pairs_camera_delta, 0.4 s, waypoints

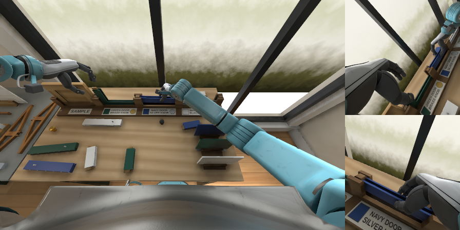R -63 -97 663, -44 49 75, 0 -84 54, 13, tips 16 33 124, 24 61 125, 7 61 125. L -337 -118 452, 8 39 92, -37 86 -34, 49, tips 15 -14 124, 24 -79 125, 7 -79 125. Base. Head 0 56. Camera 571, 0 -56 -83

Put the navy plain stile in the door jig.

R: position x=-1 y=+15 z=+21 rotation rx=+0.0 ry=+0.6 rz=+0.2 grip=-13 thumb thumb_x=+2 thumb_y=+21 thumb_z=-7 index index_x=-3 index_y=-11 index_z=-4 middle middle_x=+0 middle_y=-10 middle_z=-4 | L: position x=+0 y=+0 z=+0 grip=+1 thumb thumb_x=+0 thumb_y=+1 thumb_z=+0 index index_x=+0 index_y=+0 index_z=+0 middle middle_x=+0 middle_y=+0 middle_z=+0 | base forward=+0 left=+0 turn_left=+0.0
